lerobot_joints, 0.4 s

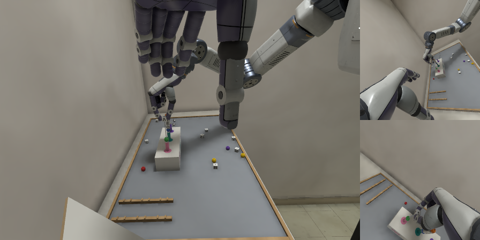R joints 32 37 -32 111 33 -81 35, 564 -188 196, -1 9 -100, 99 11 0, 2, tips 15 34 124, 16 58 126, 6 45 63, -10 42 56, -22 42 51. L joints 42 49 -24 120 88 -75 -15, 479 151 363, 11 -23 -97, -40 88 -26, 96, tips 15 12 123, 21 -106 124, 4 -106 125, -13 -107 122, -28 -104 102. Torso joints 850. Base. Camera 493 349 408, 3 -92 -39, -100 -1 -7
{"right_j1.pos": 31.7, "right_j2.pos": 36.5, "right_j3.pos": -32.3, "right_j4.pos": 110.6, "right_j5.pos": 33.4, "right_j6.pos": -80.6, "right_j7.pos": 35.2, "right_grip.pos": 3, "right_thumb_x.pos": 14.8, "right_thumb_y.pos": 33.9, "right_thumb_z.pos": 124.4, "right_index_x.pos": 16.0, "right_index_y.pos": 57.8, "right_index_z.pos": 125.8, "right_middle_x.pos": 6.4, "right_middle_y.pos": 44.8, "right_middle_z.pos": 63.1, "right_ring_x.pos": -9.7, "right_ring_y.pos": 42.0, "right_ring_z.pos": 56.2, "right_little_x.pos": -21.9, "right_little_y.pos": 41.7, "right_little_z.pos": 51.0, "left_j1.pos": 42.4, "left_j2.pos": 49.1, "left_j3.pos": -23.8, "left_j4.pos": 119.6, "left_j5.pos": 88.1, "left_j6.pos": -75.4, "left_j7.pos": -15.0, "left_grip.pos": 100, "left_thumb_x.pos": 15.0, "left_thumb_y.pos": 12.0, "left_thumb_z.pos": 123.1, "left_index_x.pos": 21.1, "left_index_y.pos": -105.7, "left_index_z.pos": 124.2, "left_middle_x.pos": 4.0, "left_middle_y.pos": -106.2, "left_middle_z.pos": 125.3, "left_ring_x.pos": -12.5, "left_ring_y.pos": -106.9, "left_ring_z.pos": 121.5, "left_little_x.pos": -28.1, "left_little_y.pos": -104.4, "left_little_z.pos": 102.2, "t1.pos": 850.2, "forward.pos": 0.0, "left.pos": 0.0, "turn_left.pos": 0.0}

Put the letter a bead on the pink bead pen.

{"right_j1.pos": 31.2, "right_j2.pos": 36.6, "right_j3.pos": -32.5, "right_j4.pos": 110.3, "right_j5.pos": 33.1, "right_j6.pos": -79.7, "right_j7.pos": 35.0, "right_grip.pos": 0, "right_thumb_x.pos": 16.1, "right_thumb_y.pos": 46.0, "right_thumb_z.pos": 120.7, "right_index_x.pos": 17.7, "right_index_y.pos": 46.4, "right_index_z.pos": 122.0, "right_middle_x.pos": 6.3, "right_middle_y.pos": 44.9, "right_middle_z.pos": 63.1, "right_ring_x.pos": -9.8, "right_ring_y.pos": 42.1, "right_ring_z.pos": 56.0, "right_little_x.pos": -21.5, "right_little_y.pos": 41.7, "right_little_z.pos": 50.9, "left_j1.pos": 42.4, "left_j2.pos": 49.1, "left_j3.pos": -23.8, "left_j4.pos": 119.7, "left_j5.pos": 88.1, "left_j6.pos": -75.3, "left_j7.pos": -15.0, "left_grip.pos": 100, "left_thumb_x.pos": 15.0, "left_thumb_y.pos": 12.0, "left_thumb_z.pos": 123.1, "left_index_x.pos": 21.1, "left_index_y.pos": -105.6, "left_index_z.pos": 124.2, "left_middle_x.pos": 4.0, "left_middle_y.pos": -106.2, "left_middle_z.pos": 125.3, "left_ring_x.pos": -12.6, "left_ring_y.pos": -106.9, "left_ring_z.pos": 121.5, "left_little_x.pos": -28.1, "left_little_y.pos": -104.4, "left_little_z.pos": 102.2, "t1.pos": 850.2, "forward.pos": 0.0, "left.pos": 0.2, "turn_left.pos": 0.0}
